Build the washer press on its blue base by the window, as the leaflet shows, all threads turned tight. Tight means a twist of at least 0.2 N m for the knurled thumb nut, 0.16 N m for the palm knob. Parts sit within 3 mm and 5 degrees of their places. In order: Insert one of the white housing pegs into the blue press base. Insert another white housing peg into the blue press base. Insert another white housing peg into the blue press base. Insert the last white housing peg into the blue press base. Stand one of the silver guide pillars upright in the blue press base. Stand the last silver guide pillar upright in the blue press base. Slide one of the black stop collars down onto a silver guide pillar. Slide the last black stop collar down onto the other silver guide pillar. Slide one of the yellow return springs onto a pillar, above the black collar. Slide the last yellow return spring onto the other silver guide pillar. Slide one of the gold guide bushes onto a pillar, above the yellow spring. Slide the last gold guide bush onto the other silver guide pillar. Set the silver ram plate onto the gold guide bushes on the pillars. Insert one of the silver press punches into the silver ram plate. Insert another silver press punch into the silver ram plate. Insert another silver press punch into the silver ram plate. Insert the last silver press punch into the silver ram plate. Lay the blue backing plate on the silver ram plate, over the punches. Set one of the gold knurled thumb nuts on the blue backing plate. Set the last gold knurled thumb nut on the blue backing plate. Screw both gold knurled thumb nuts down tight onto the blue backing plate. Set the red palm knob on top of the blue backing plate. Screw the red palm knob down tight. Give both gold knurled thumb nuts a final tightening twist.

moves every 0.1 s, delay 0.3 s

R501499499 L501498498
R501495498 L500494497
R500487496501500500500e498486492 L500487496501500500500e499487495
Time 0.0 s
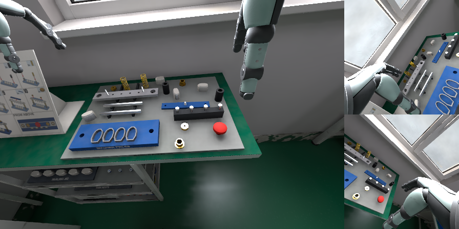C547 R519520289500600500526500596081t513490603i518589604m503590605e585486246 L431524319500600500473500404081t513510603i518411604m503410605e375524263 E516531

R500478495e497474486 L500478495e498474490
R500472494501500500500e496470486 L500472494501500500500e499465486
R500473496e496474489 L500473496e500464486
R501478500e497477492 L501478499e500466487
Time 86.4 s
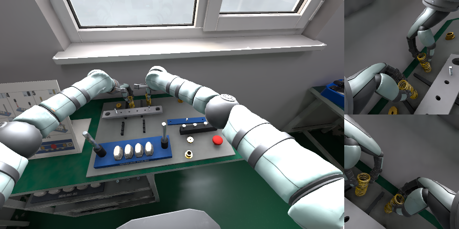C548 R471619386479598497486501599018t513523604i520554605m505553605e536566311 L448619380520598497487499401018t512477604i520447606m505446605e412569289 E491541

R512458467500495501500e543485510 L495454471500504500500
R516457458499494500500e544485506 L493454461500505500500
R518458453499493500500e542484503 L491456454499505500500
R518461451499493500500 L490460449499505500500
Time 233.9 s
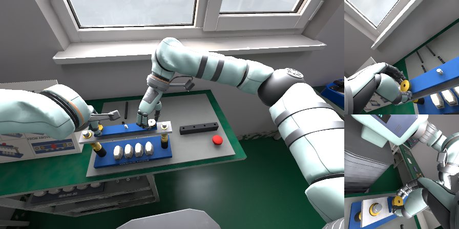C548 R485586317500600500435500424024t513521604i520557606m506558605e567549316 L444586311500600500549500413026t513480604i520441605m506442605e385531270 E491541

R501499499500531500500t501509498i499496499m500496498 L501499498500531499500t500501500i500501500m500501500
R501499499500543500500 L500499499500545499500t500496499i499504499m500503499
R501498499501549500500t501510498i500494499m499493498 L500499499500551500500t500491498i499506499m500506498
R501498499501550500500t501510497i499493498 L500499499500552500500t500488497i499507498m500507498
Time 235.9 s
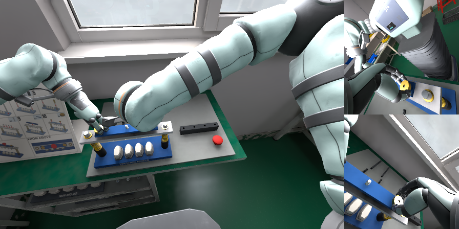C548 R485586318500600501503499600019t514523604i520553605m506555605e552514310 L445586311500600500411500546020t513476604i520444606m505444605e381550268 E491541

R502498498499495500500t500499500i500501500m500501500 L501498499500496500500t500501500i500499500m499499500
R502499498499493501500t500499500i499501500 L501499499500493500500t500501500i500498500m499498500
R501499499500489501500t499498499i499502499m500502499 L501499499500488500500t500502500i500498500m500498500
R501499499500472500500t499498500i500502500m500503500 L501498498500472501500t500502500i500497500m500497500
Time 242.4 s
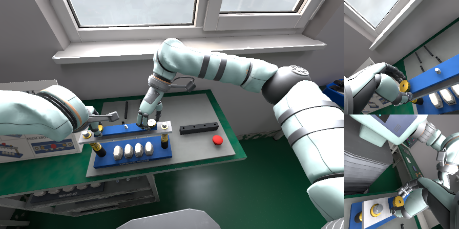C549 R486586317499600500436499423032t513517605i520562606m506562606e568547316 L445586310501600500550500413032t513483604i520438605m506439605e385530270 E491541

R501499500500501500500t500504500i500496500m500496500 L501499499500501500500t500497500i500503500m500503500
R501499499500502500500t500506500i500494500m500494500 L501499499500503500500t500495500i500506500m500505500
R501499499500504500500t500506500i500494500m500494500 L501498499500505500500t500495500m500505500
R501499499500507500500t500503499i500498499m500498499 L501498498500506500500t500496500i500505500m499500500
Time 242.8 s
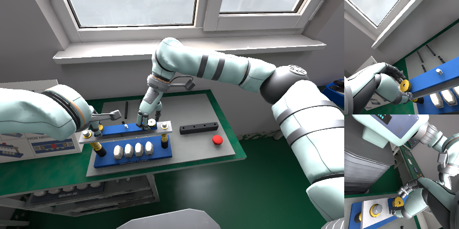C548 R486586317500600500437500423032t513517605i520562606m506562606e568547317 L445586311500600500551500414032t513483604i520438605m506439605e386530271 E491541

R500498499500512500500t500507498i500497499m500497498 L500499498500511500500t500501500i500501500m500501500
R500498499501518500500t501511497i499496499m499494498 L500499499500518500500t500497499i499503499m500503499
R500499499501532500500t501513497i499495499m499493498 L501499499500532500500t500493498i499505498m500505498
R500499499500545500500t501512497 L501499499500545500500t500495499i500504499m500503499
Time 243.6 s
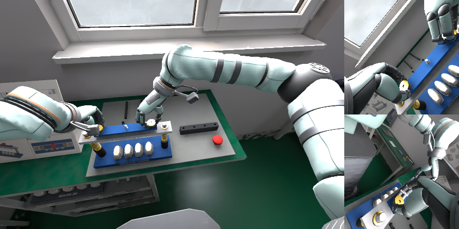C548 R485586317500600500406500466019t513524604i520554605m505556605e578544314 L445586311500600499500499400021t513477604i520444605m505443605e376537258 E491541

R500499501500552501500 L500499501500551499500t500490497i499507498m500505498
R500499501501552501500 L500499501500551500500m500506498
R500499501500552500500 L500499500500552500500
R500498500500552500500 L500498499500553500500
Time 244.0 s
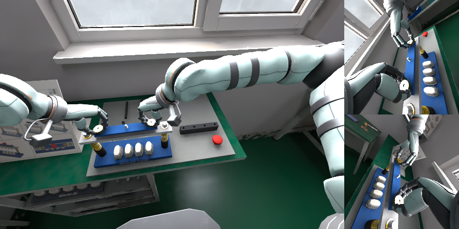C548 R485586318501600500409501543018t513524604i520554605m506556605e579531313 L444586311499600499429499430021t514476604i520443605m505443605e371540249 E491541

R500498500501552500500t499511497 L501498499501552500500
R501499500501549500500t499510497i499496499m500494498 L501498499501548500500
R501498499501530500500t499511497 L501498498500530500500
R502498499500510500500
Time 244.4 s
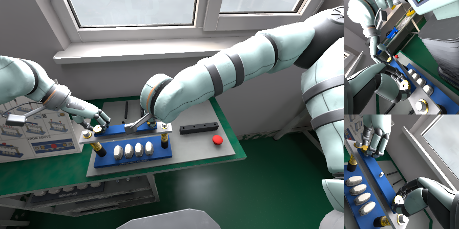C548 R485586318500600499466501594018t514524604i520554605m506556605e562519312 L444586311499600499400499501020t513476604i520443605m505443605e375548259 E491541

R502498499500502500500t500509497i499498499m499495498
Rt500510497i499497499
Rt500511497
R501498499500499501500t500509498m500496499 Lt501493498i499505499m500504498
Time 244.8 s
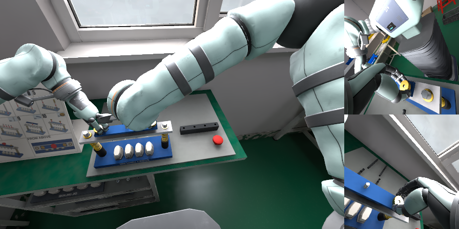C548 R485586318501600500512500599019t513523604i520553605m506556605e548510307 L444586311501600500411501546020t513476604i520444605m505444605e381550267 E491541

R502498499500497501500t500503500i500499500m500499500 L500498499500498501500t500497500i500502500m500501500
R502498499500496501500t500499500i500501500m500501500 L501498499500496501500t500501500i500499500m500499500
R502499499500494500500t500499500i500501500m500501500 L501498498500493500500t500501500i500499500m500499500
R502499498499488500500t499498500i500502500m500502500 L501499498500488500500t500502500i500498500m500498500
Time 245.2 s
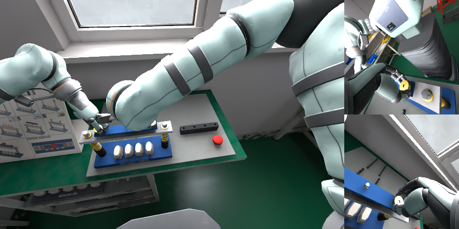C548 R485586318501600500513500599019t513523604i520553605m505556605e547509307 L444586311500600500411500546020t513476604i520444605m505444605e381550267 E491541

R501499497499470500500t499498500i500503500m500503500 L502499498500474501500t500502500i500497500m500498500
R501499497499452501500t499496500i500505500m500505500 L502498498500460500500t500503500m500497500
R503499497500445501500i500505500 L502498498501454500500i500498500
R503498498500444501500 L502498499500453500500t500503500
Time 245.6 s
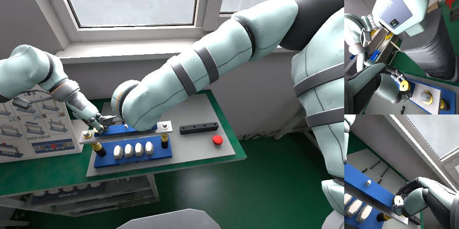C548 R485586318501600500502500600023t513521605i520555605m505557605e551511309 L444586311500600500407500536024t512478604i520442605m505441605e380549265 E491541

R503498499500444501500 L502498499500454500500i500499500
R502499500500445501500 L502498499500456500500
R501499500500446501500 L501499499501456499500
R501498501499446501500m500499500 L501499499501455499500
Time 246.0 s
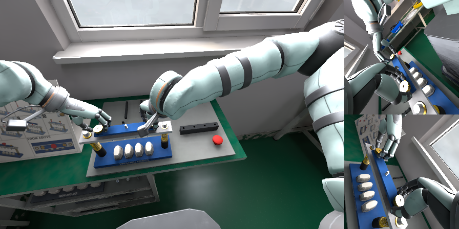C548 R485586317501600499431501572031t513517605i520561605m505562605e573527313 L444586311499600499405499470030t512481604i520439605m505439605e372545253 E491541

R501498500499445501500 L501498500500454500500
R501498500499444502500 L501498501500454500500
R501498500499443501500 L501498501501469500500
R500498499500444501500 L501498500501488500500
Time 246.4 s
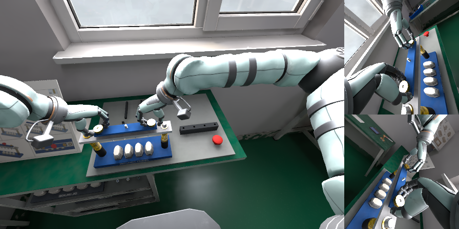C548 R486586317502600500400502498032t513517605i520561605m505562605e580537313 L445586311500600500445499417031t512482604i520439605m505438605e371539249 E491541

R499498498500463501500
R499498498501485500500
L501498498500500500500
hold
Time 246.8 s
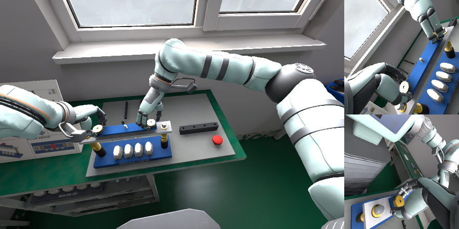C548 R486586317500600499436499423032t512517605i520561605m505561605e567547316 L445586311500600500487500401031t512482604i520439605m505438605e374538255 E491541

hold
hold
R501499499500501500500t500505500i500496500m500495500 L500499500500501500500t500496501i500505500m500505500
R501499499500503500500t500506500 L500499499500502500500
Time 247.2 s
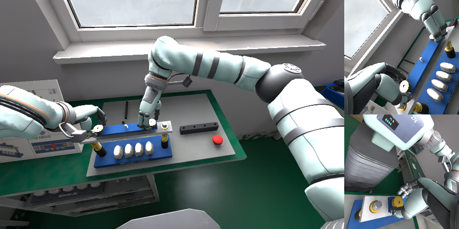C548 R485586318500600500447500415032t512517605i520561605m505561605e564547317 L445586311500600500487500401031t512482604i520439605m505438605e374538255 E491541

R501499499500505500500i500496500m500494500 L501498498500504500500t500496500i500506500m500505500
R501498499500507500500t500502500i500496500 L502498499500507500500i500501500m500501500
R501498499500511500500t500503499i499500500m500498499 L501498499500511500500t501495499i499503499m500503499
R500499499500518500500t501508498i500499500m500496498 L500499499500518500500t501490497i499504498m500505498
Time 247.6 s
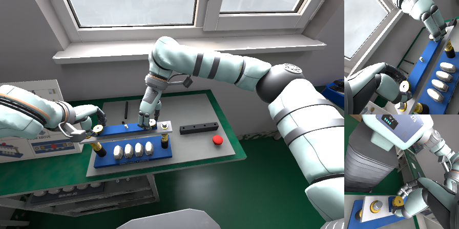C548 R486586317500600500445500416025t513520605i520558605m505558606e565547317 L445586311500600500486500401026t512480605i520442605m505442605e374538255 E491541

R500499500500534500500t501513496i499497499m500494497 L500499499500534501500t501487496i499506498m500507497
R500499500500549500500t501511497 L499499499500549501500m500506498
R500499499501554500500t501508498i500498499m499495498 L499498499500554500500
R500499500501555500500t501509498i500497499 L499498500500555499500t499489497
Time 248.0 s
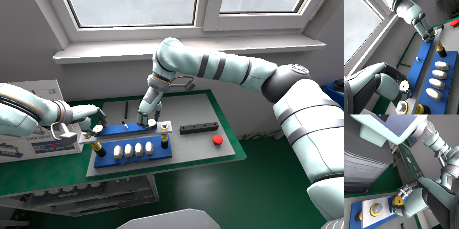C548 R485586318500600500431500428022t513522604i520556605m506556605e569547316 L445586311500600500468500405020t513477604i520445605m505444605e372539251 E491541

R499499500500554501500t501510497i500496499m499494498 L499499500500555499500i499506499
R499499500500553501500t501511497m500493498 L499499500500554500500
R499498500500554500500t502512497i499496499 L500498499500555500500
R499498500500553501500m500492498 L500499499500553500500
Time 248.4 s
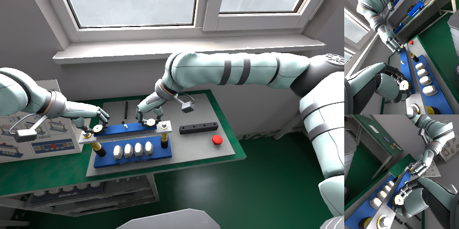C548 R485586318501600501400501499020t513524604i520556605m505556605e580537313 L444586311499600499410499456019t514476604i520445605m505444605e371542251 E491541

R499498500501535501500 L500499499500534500500
R499498500501513501500 L500498499500512501500
hold
R501498499500501500500
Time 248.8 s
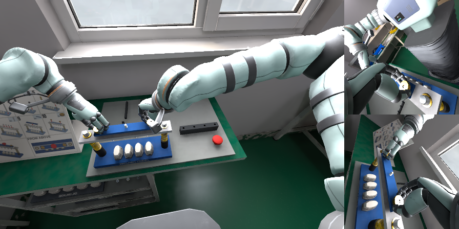C548 R484586318500600499430501571019t511524604i520555604m506556605e573525312 L444586311500600500407500536019t513476604i520445605m505444605e379549265 E491541

Rt506513497 L501499499500500500500
hold
Rt505510498i500498500m499494498 Lt500491498i500504499m500505498
R500498499500499500500t502504499i500499500m500498499 L500498498500498500500t500497499i500502499m500502499
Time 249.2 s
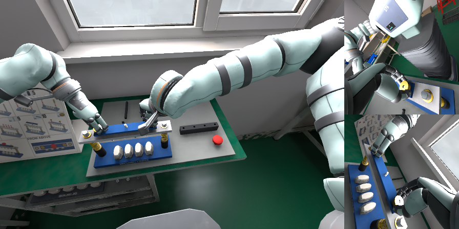C548 R484586318500600500438500579019t510523604i520554604m506556605e570523312 L444586311500600500411500546019t513476604i520445605m505444605e381549267 E491541

R500499499500496500500t499500500i500501500m500501500 L500498498500496500500t500501500i500499500m500499500
R501499499500494500500t500499500m500501500 L501499499501494500500t500501500m500499500
R502498499500491500500t500499500i500502500m500502500 L501499499501490500500t500501500i500498500m500498500
R502499498500479500500t500498500i500503500m500503500 L501498498500476501500t500502500i500497500m500498500
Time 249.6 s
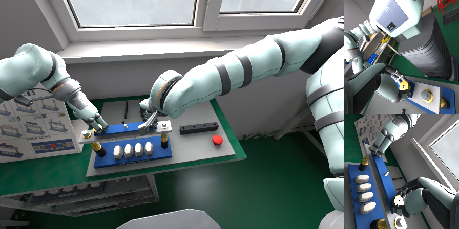C548 R484586318500600500438500578020t511523604i520555605m506556606e570523312 L444586311500600500411500545020t513477604i520445605m505444605e380549267 E491541

R502499498500467500500t500497500i500504500m500504500 L502498498500461501500t500504500i500496500m500496500
R502499498500461500500t500496500i500502500 L502499498500454500500e485487472
R502499499500459500500m500502500 L502498499500453499500i500498500
R503499500500459500500t501498500i500501500 L502498499501453499500i500498500
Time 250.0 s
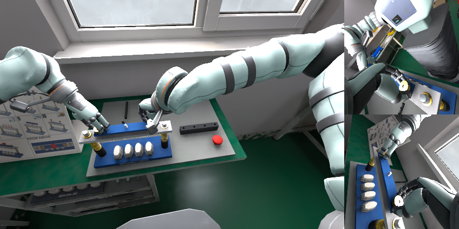C548 R485586318500600500424500565024t510521604i520557605m506559606e575526312 L444586311499600500403499525024t512478604i520443605m505441605e378548263 E491541

R502499500500461501500t502500500i500502501 L501498499501453500500t500501500
R501498499500475501500t502500500 L501498499500453500500
R501499499500491500500 L502498500500454499500t500501500
R502499499500498500500i500501500 L502498500501470499500
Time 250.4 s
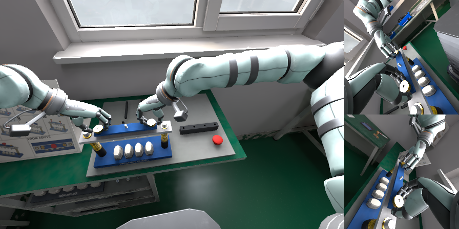C548 R485586318501600500400501510031t510517604i520559605m506562606e581533312 L444586311499600500411499455031t512481604i520439605m505438605e372542251 E491541

L501498500
L500498499500498500500
R500499499
hold
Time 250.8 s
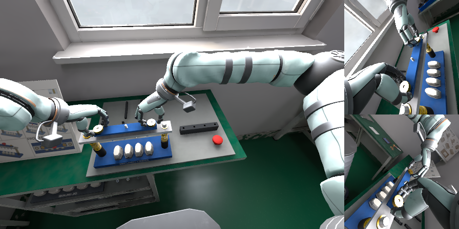C548 R485586318500600500401500487032t512517604i520561606m506562606e580537313 L445586311500600500453500412032t512482604i520438605m505438605e372537249 E491541

Rt501502500i500497500m500497500
Rt501505500i500494500m500494500
L501499499
Rt500504500i500494500m500494500
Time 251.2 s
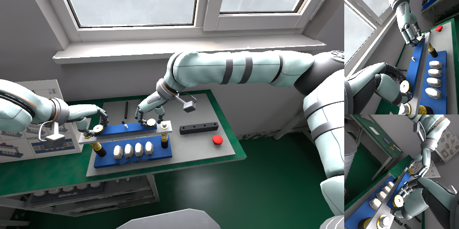C548 R485586318500600500401500487032t512517604i520562605m506562606e580537313 L445586311500600500454500411032t512482604i520438605m505438605e372537249 E491541

Rt500504500m499499499
Rt500502500i500498500m499498499
Rt501509497i499494498m499493497
Rt501518494i498490496m500489496
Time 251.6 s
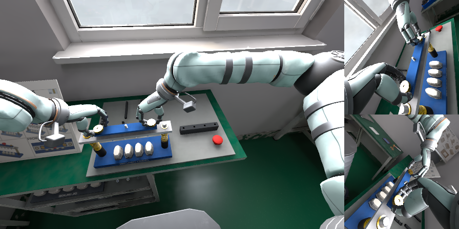C548 R485586318500600500401500487022t513522604i520556606m506557606e580537313 L445586311500600500454500411032t512482604i520438605m505438605e372537249 E491541

hold
Rt501516495i499491497
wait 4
Rt500515496i498492498m499491497 L501498499
Rt500514496
hold
Ri499492498m500492497 L502498499
Rt500513496i499493498
Rt500512496 Lt500499500i500502500m500502500
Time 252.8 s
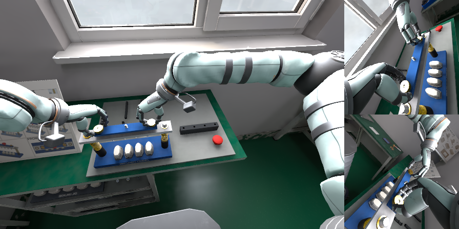C548 R485586318500600500401500487018t513524604i520554605m505555605e580537313 L444586311500600500454500411032t512482604i520438605m505438605e372537249 E491541

Lt500493500i500507500m500508500
Rm500493498 Lt501495500i500505500m500505500
Lt501490498i499504499m500505498
Lt500502500i500503500m500501500
Lt500501500i500501500m500501500
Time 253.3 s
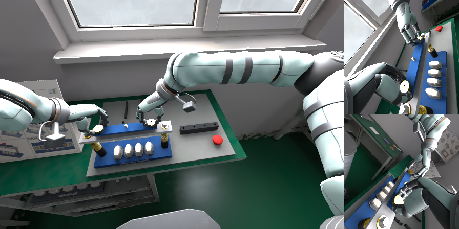C548 R485586318500600500401500487019t513524604i520554605m505555605e580537313 L445586311500600500454500411028t512481604i520441605m505441605e372537250 E491541

Lt501489497i500506499m500507498
Rt499513496m500492497 Lt502477492i499511496m499512495
Rt500515495i499491497m500491496 L501498499500502500500t503472489i498514495m499514494
Rt499512497i499493498m500493497 L501498499500514500500
L500498499500527500500t502473489i498513495m500515494
L500498499500533500500
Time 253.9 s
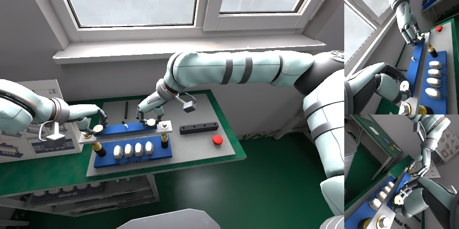C548 R485586318500600500401500487019t513524604i520554605m505556606e580537313 L445586311500600500454500411019t513476603i520446605m505444605e372537250 E491541

Rt500515495i499492497m499492497 L501498500500535500500i498514495
Rt500516495i499491497m499491497 L501498500500535500500
Rt500518494m499490496 L501498499501533500500
Rt500516495m500491497 L502498499501522500500
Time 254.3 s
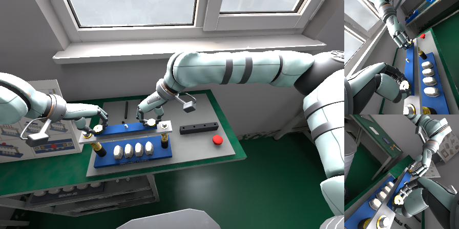C548 R485586318500600500401500487019t513524604i520554605m506556605e580537313 L445586311500600499427500432018t514475604i520446605m506445605e371538248 E491541

Rt499512496i499494498m500493497
hold
Rm500493498
Rt500514496i499493498 L501498499500502500500
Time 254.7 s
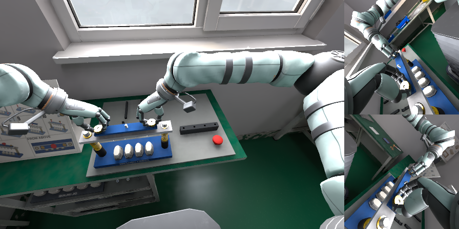C548 R485586318500600500401500487018t513524604i520554605m505555605e581537313 L445586311500600500405500470018t514476604i521447605m506445605e373543252 E491541

Rt500515496 L501498499500512500500
Rt500517495i498492498m500491497 L501498499500523500500
Rt500519494i498491497m500490496 L501498499500528500500
Rt500520493i498489497m500489496 L502498499500528501500
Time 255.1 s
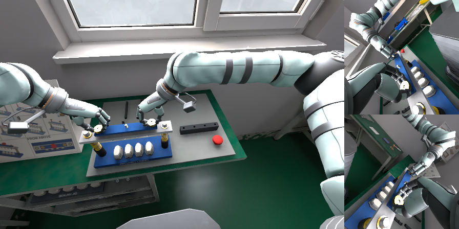C548 R485586318500600500401500487019t513524604i520554605m505555605e581537313 L445586311500600500404500472018t514476604i521447605m506445605e373543253 E491541

Rt500519494i498490497 L502498499500518501500
Rt500518494m499490496 L502498499500507500500
Rt500517494i499491497m499491496
Ri499492497 Lt500472488i497512496m499514494
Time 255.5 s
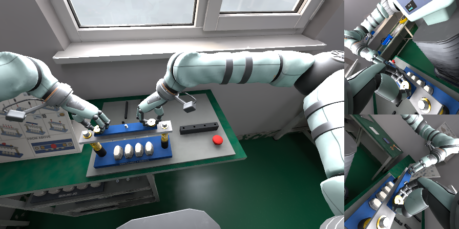C548 R485586318500600500401500487018t513524604i520554605m506555605e581537313 L445586311500600500401500510018t514476604i521447605m506445605e376546260 E491541

Rt499510497i499495498m500495498 L501498499500501500500
L501498499500511500500
Rt499512496m500494498 L501499499500521501500
Rt500514496i499493498m500493498 L502499499500517501500
